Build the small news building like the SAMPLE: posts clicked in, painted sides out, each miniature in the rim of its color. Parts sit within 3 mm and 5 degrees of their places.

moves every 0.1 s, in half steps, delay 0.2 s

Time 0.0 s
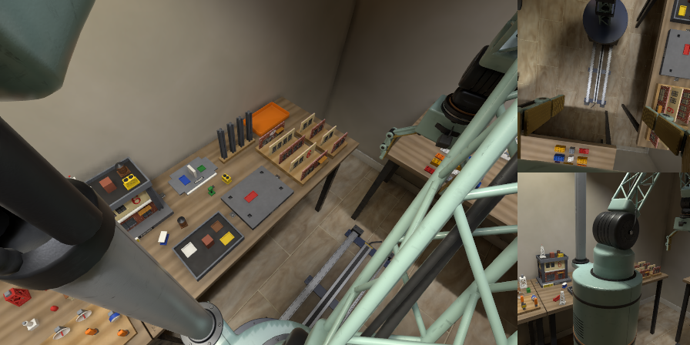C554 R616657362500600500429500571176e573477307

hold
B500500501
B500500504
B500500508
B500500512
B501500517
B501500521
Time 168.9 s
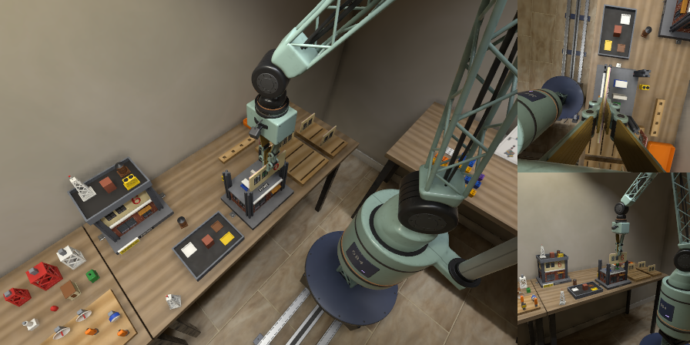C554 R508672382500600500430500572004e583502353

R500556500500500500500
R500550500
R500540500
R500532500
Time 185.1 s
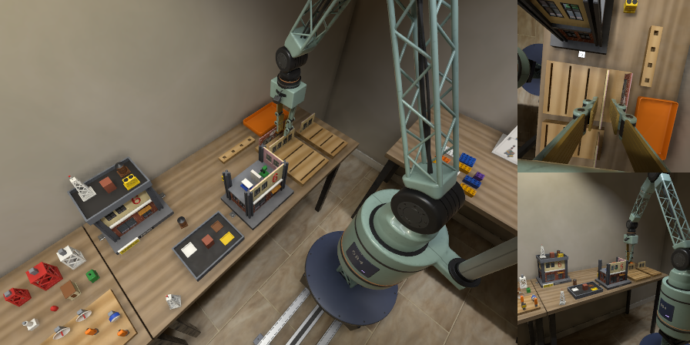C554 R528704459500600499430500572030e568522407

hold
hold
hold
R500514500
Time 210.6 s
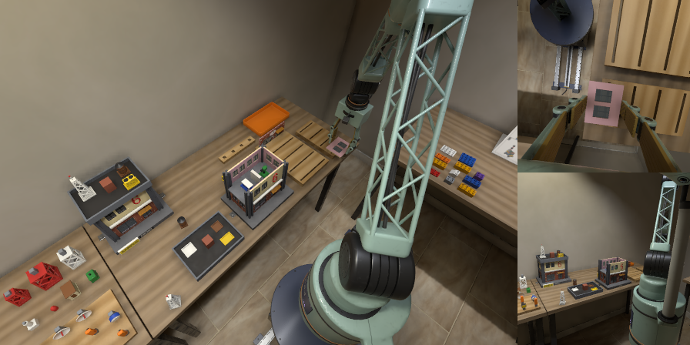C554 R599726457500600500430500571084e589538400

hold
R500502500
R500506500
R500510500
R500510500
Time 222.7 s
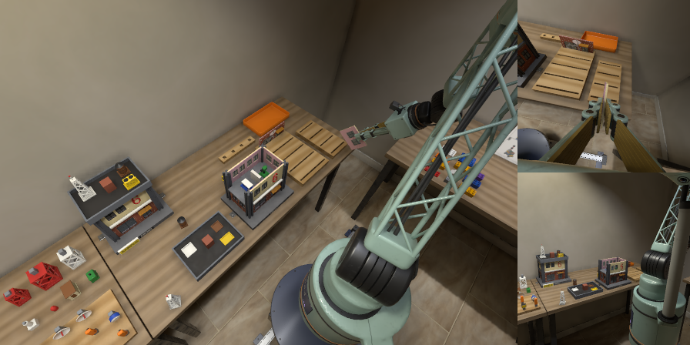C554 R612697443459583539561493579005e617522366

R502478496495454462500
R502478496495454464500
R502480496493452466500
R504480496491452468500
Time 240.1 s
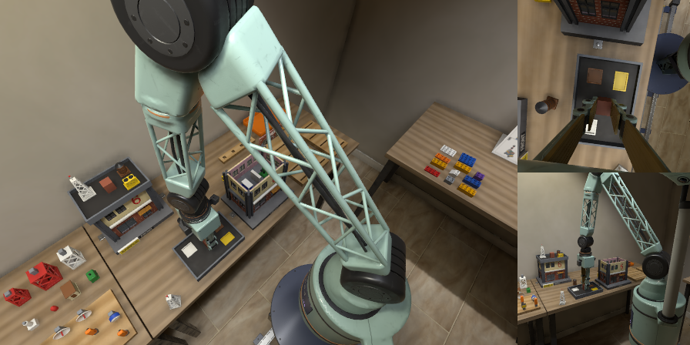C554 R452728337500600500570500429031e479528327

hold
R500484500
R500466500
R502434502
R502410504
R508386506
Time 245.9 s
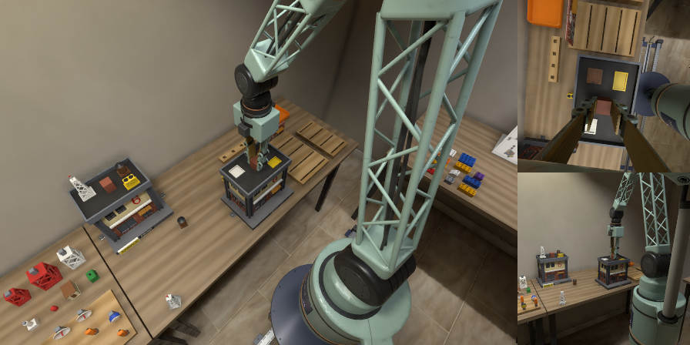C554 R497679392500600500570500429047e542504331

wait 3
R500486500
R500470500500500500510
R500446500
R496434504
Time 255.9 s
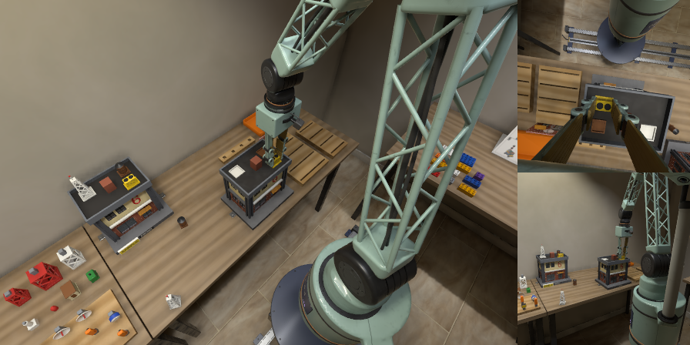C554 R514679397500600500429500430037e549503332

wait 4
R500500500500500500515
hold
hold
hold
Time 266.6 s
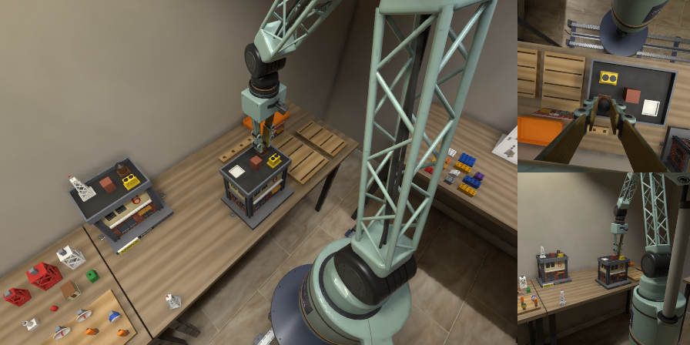C554 R503675410500600502429501430027e544505338

R500508500
R500506500
R500500500
hold
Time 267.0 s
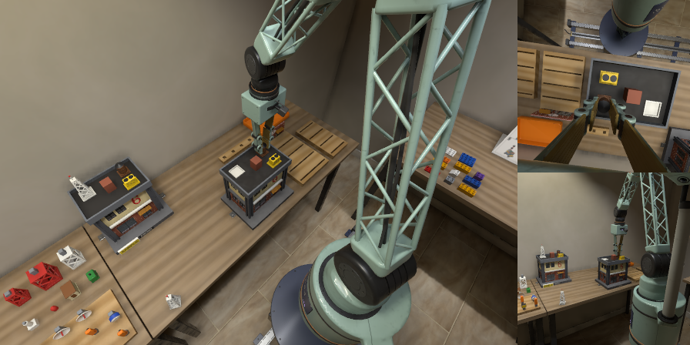C554 R503677410500600502429501430027e543505339

hold
hold
hold
hold
R500500500500500500516
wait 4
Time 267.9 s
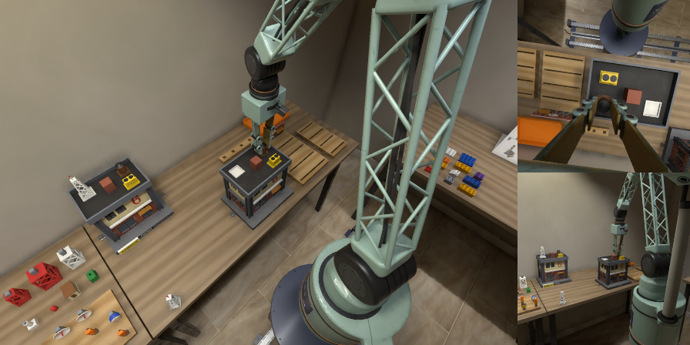C554 R503677410500600502429501430044e543505339

hold
R500486500
R500470500500500500508
R500446498
R498434496
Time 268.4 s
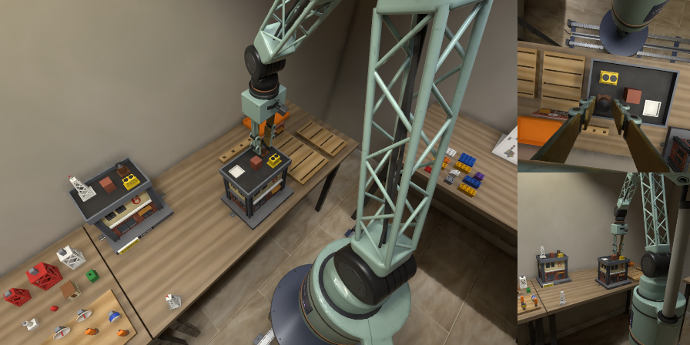C554 R503674410500600502429501430043e544505337

R488438478498502500500
R475454455
R455480427498504500500
R442500407498506500500
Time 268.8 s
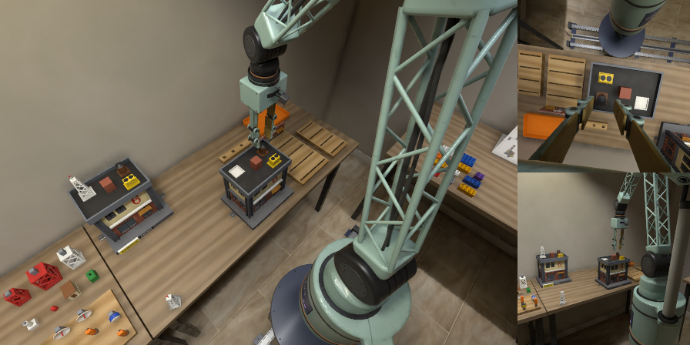C554 R501662405500600502428501430051e549502327

R436518395498510500500
R434526393498512502500
R436530391496514502500
R436530393494516504500
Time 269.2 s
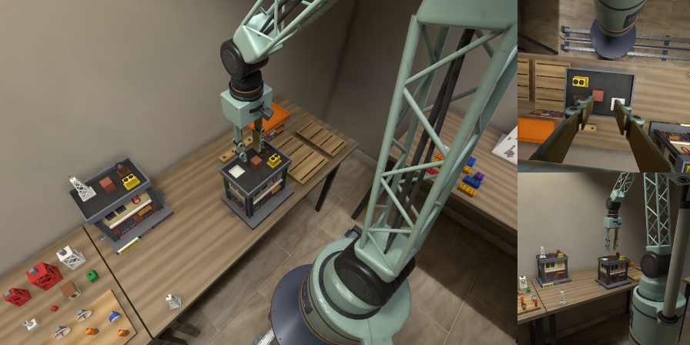C554 R488664385501600503424503435051e547500318

R434530391494516504500
R436528391494516504500
R434530391494516504500
R436530391492516506500
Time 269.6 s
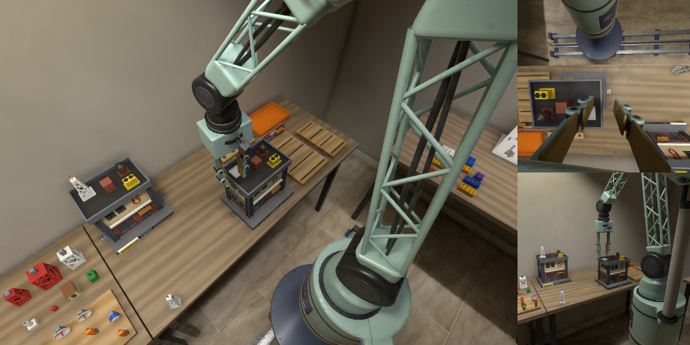C554 R475670363502600504417504444051e541501313

R436530391492516506500
R436530391492516504500
R434530391494516504500
R434530391494516504500
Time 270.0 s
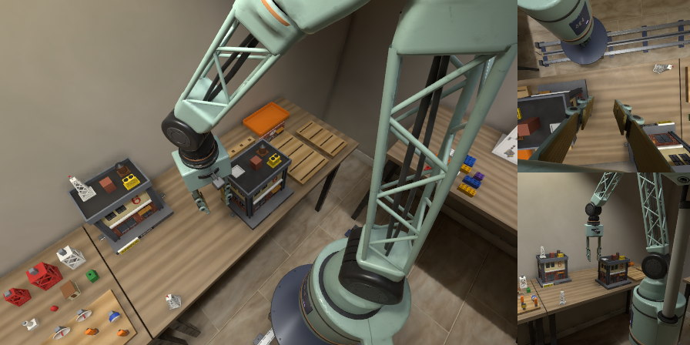C554 R462675341502600503411503454051e532502309

R436528391492514504500
R436530391492514504500
R436530393492516504500
R436530391494516504500
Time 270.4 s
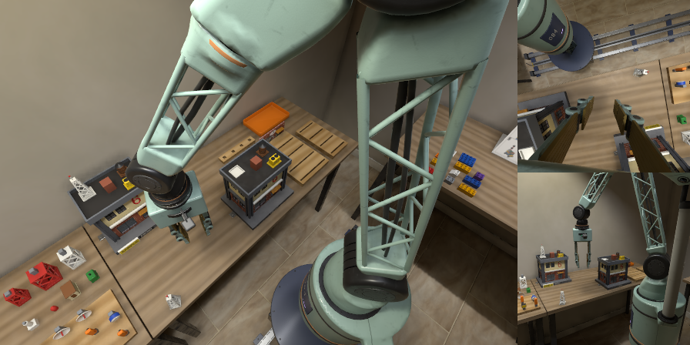C554 R448681319502600503407503464051e520505303

R436534395494512504500
R442536401494508504500
R450540415494506504500
R459544431494504504500
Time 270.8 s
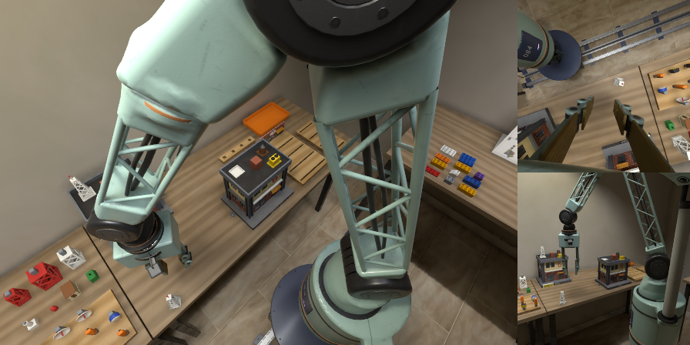C554 R436688298501600503404502473051e507509295

R473548453494504502500
R485548472494502502500
R492538488
R498524496
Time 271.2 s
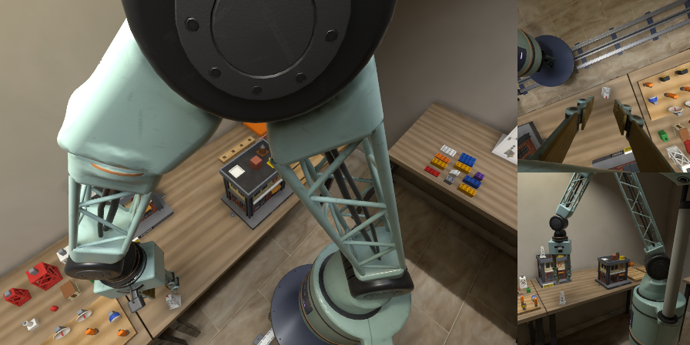C554 R430697287501600502403502475051e495515290

R500510500
hold
hold
hold
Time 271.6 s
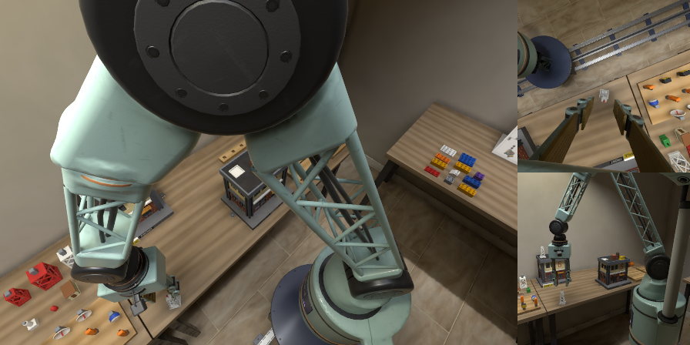C554 R429700287500600500403501475051e492516290

hold
R498516500
R498532500
R498554500
R500562500
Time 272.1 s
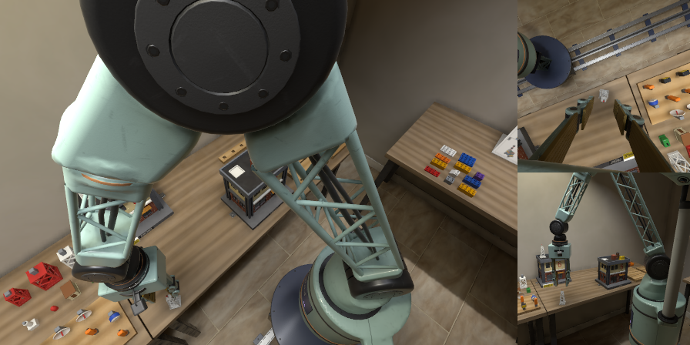C554 R429702287500600500403500475051e490518290

R500572500
R500570500
R500566500
R500558500
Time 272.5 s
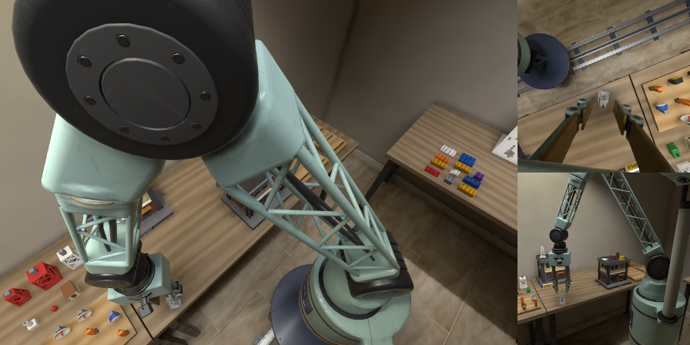C554 R429716287501600500403501475051e477525289

R500542500
R500526500
hold
hold
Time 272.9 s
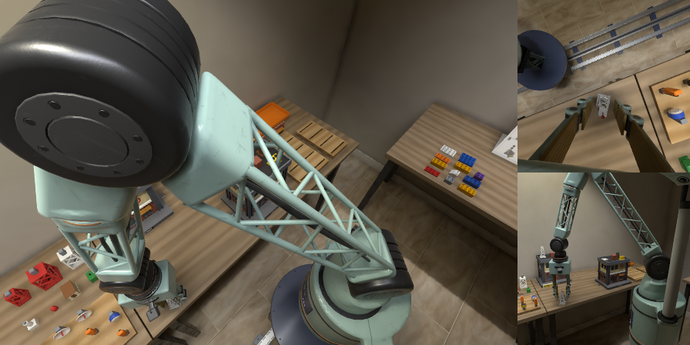C554 R429726287501600500403501475051e469531289

R500498500
R500500500500500500472
hold
hold
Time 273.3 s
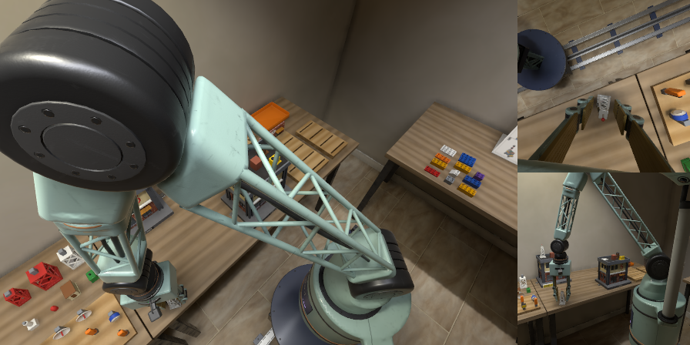C554 R429727287500600500403500475051e469532289

hold
hold
hold
R500500500500500500492
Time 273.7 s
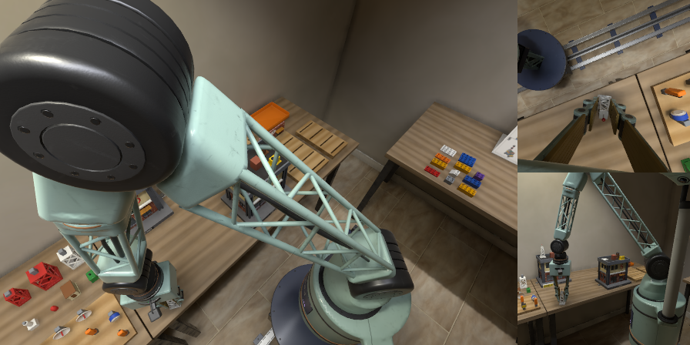C554 R429727287500600500403500475028e469532289

hold
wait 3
R500486502
R502468506
R514444524500498500500
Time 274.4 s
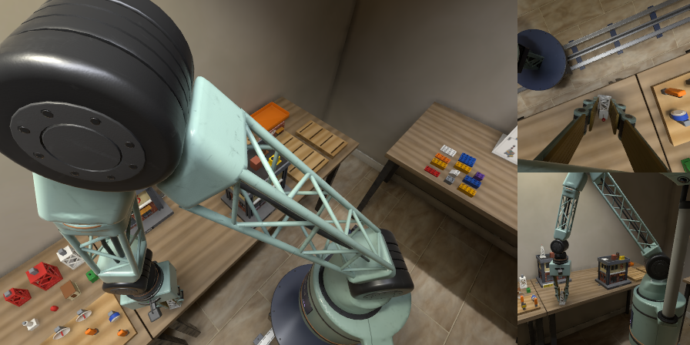C554 R429726287500600500403500475028e470531289

R525430547500496500500
R537422573500492500500
R544426589500490498500
R548436599502486498500
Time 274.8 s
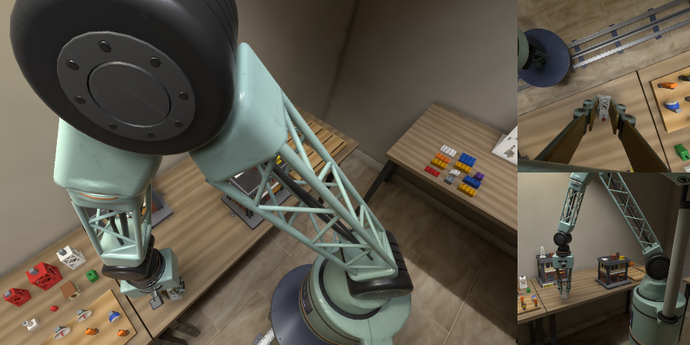C554 R433713295499600499404499472028e484521295

R552440601502484498500
R552442603504482498500
R554442605504482496500
R554442605506482496500
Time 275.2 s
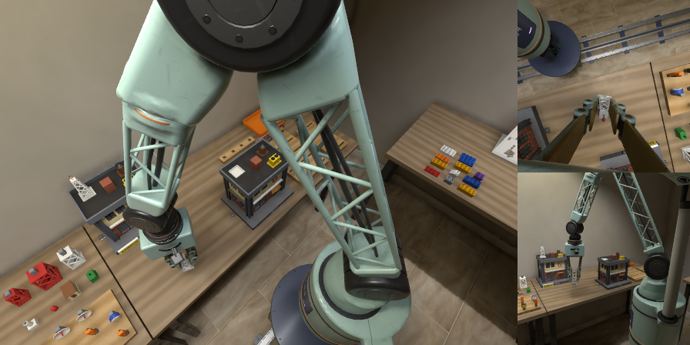C554 R444700316498600498408497462028e502512307

R554442607506482496500
R554440605506480496500
R554442605506480496500
R554442605506482494500
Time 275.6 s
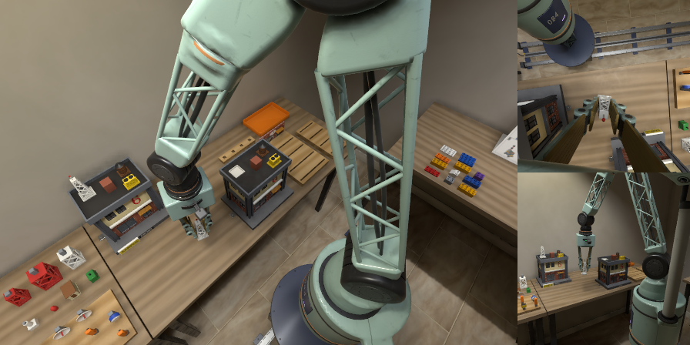C554 R455687338498600498414497449028e519506314

R552442607506482494500
R552440607504482494500
R552442605504482496500
R550446603506484496500
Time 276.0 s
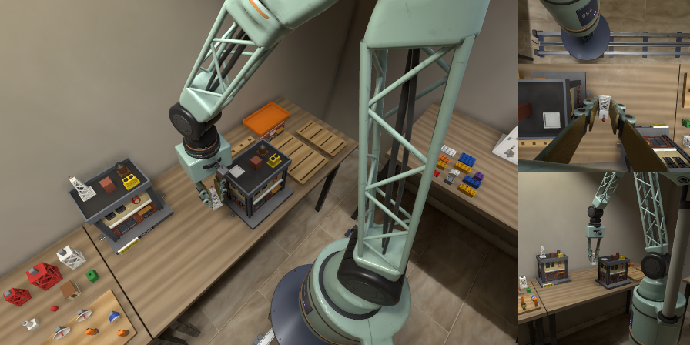C554 R466675359498600498421497438028e533503318

R548454597506488496500
R544470587506492496500
R536488577504494496500
R525514553
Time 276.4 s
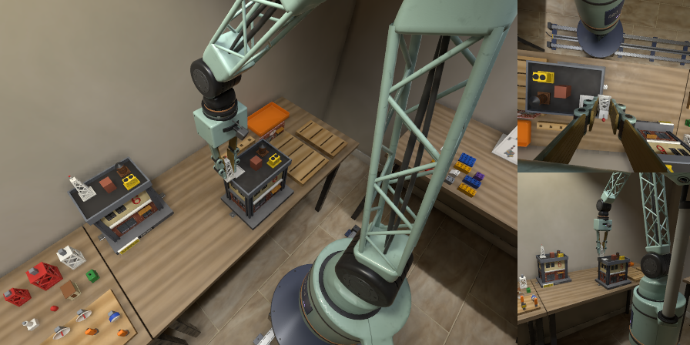C554 R476665378498600498427497431028e541501320

R513532530504498496500
R506536512
R500526504
R500514500
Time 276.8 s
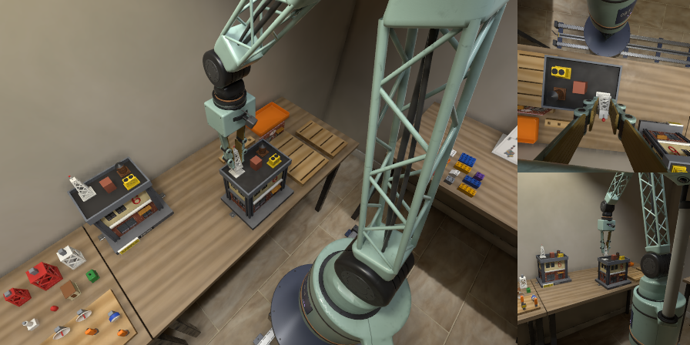C554 R479669386500600499428499430028e539503326

hold
hold
hold
hold
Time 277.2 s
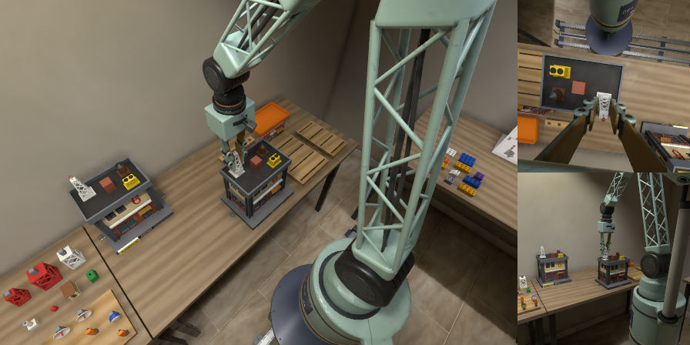C554 R479671386500600500429500430028e538503326

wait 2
R500502500
R500506500502500498500
R500510500
R500510500
R500510502
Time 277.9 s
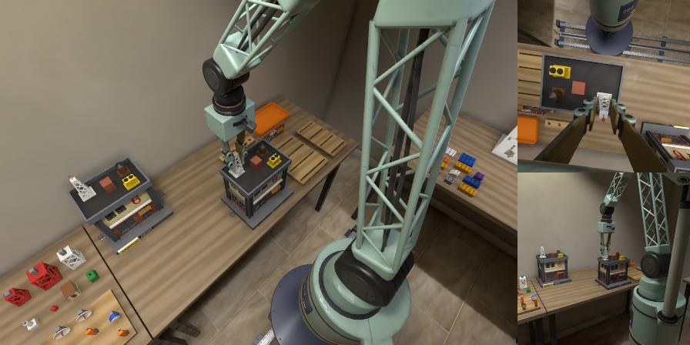C554 R479672386501600501428501430028e537504327

R500510502
R500510502
R500508500
R500510500
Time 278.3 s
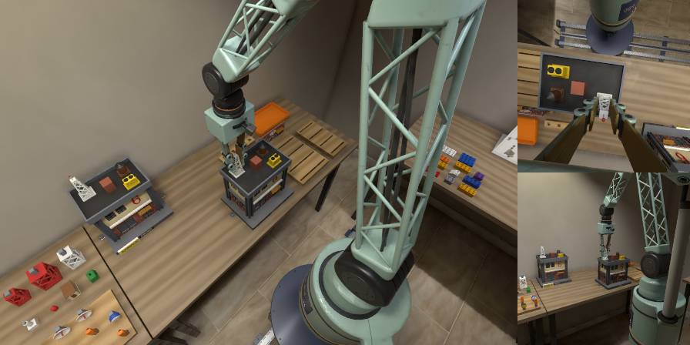C554 R479674386501600501429501430028e536504328

R500510500
R500508500
R500500500
hold
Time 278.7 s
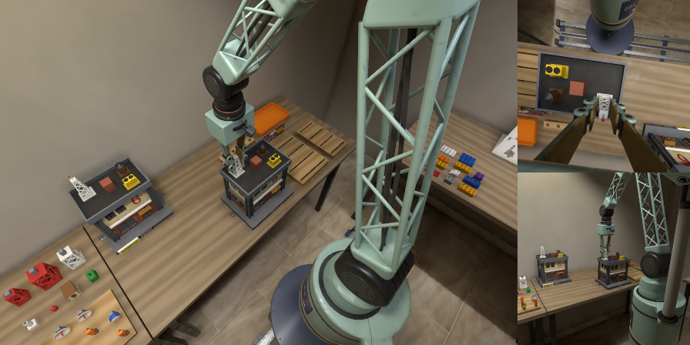C554 R479676386501600501429501430028e535504329

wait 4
R500500500500500500515
hold
hold
hold
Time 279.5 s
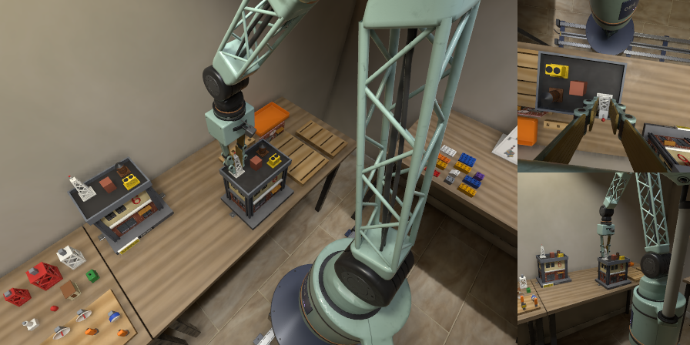C554 R479676386501600501429501430031e535504329

hold
hold
R500488498
R500472498
R500442500
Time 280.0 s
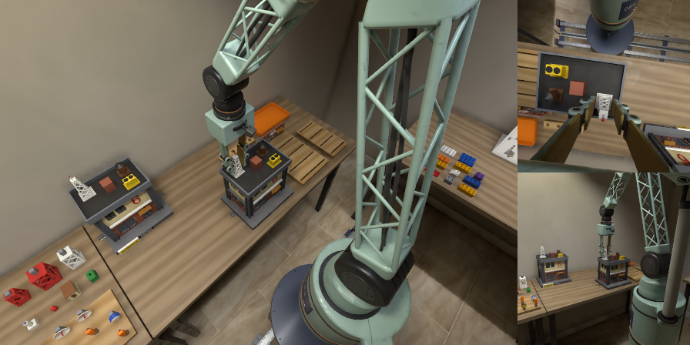C554 R479675386501600501429501430043e535504328

R500420502
R500400500498500500500
R500394498498500500540
R510394490498500500540
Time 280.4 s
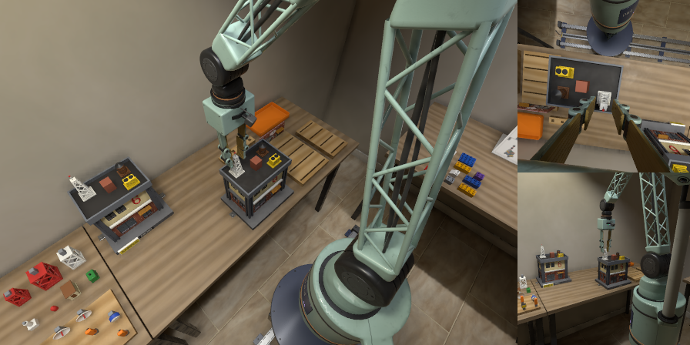C554 R479660386500600501428501430043e544501320

R524400478498500500540
R535412467498500500540
R539426461498500498536
R541442461
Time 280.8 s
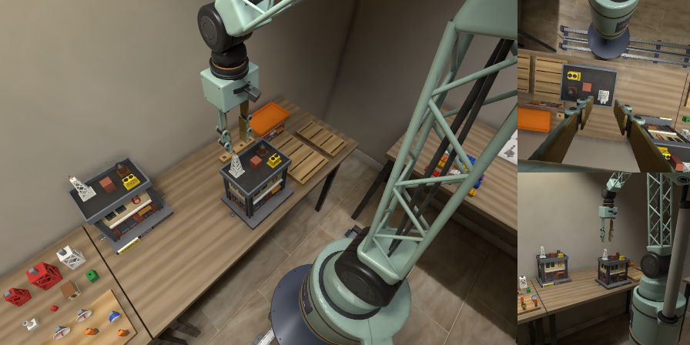C554 R483639382499600501429500430068e556498307

R535462467
R527488475
R518508482
R510518490
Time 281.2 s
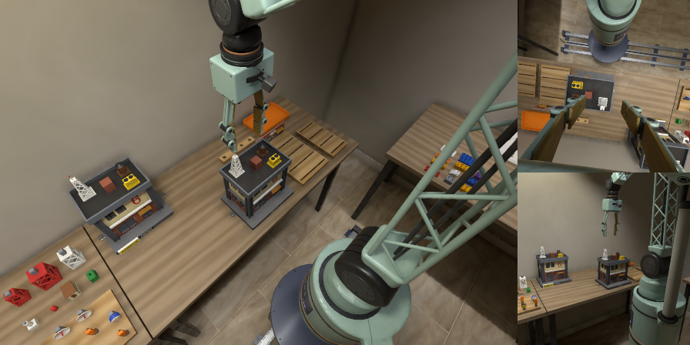C554 R491631375499600501429500430089e566497298

R504518496
hold
R498504500500500500500
hold
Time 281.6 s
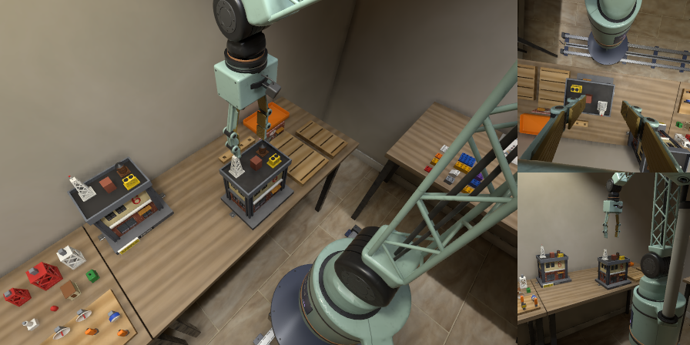C554 R492634374500600500428500430089e565497298

hold
hold
hold
hold
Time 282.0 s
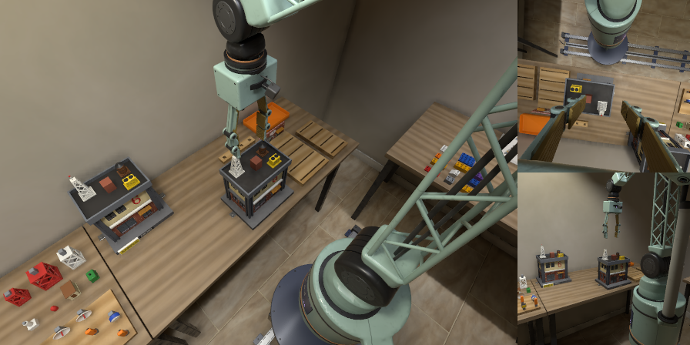C554 R492634374500600500429500430089e565497298

hold
hold
hold
hold
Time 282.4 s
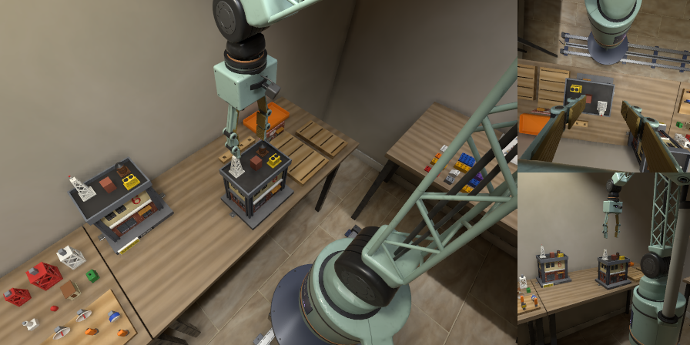C554 R492634374500600500429500430089e565497298

hold
hold
hold
hold
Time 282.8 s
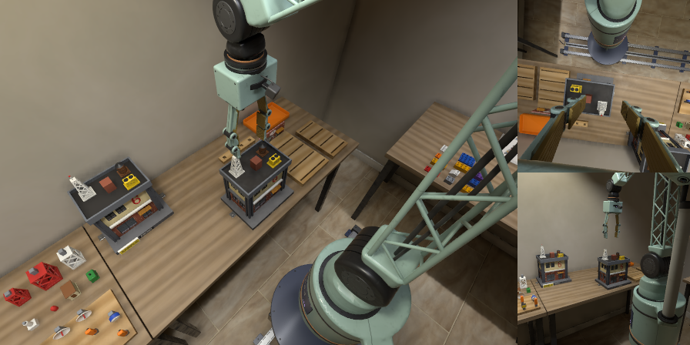C554 R492634374500600500429500430089e565497298

done
